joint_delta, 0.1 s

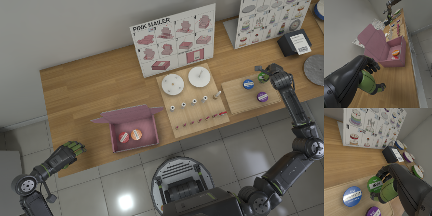R joints 95 70 -86 77 59 -77 57, 540 -563 80, 1 0 -100, 66 -75 1, 50, tips 15 14 125, 22 79 126, 4 78 126, -12 71 121, -27 74 109. L joints 65 82 -40 83 127 -86 -54, 427 423 164, 13 -22 -97, -47 84 -26, 44, tips 15 -17 125, 21 -77 125, 4 -77 125, -12 -77 122, -28 -79 109. Torso joints 320. Base. Camera 324 67 1050, 22 -6 -97, -30 -95 0

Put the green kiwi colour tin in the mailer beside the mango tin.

R556510483568519455502486t502515498i499491499m500493499r500500500l500500500 L500500500500500500500501t500500500i500500500m500501500r500500500l500500500 B500500500
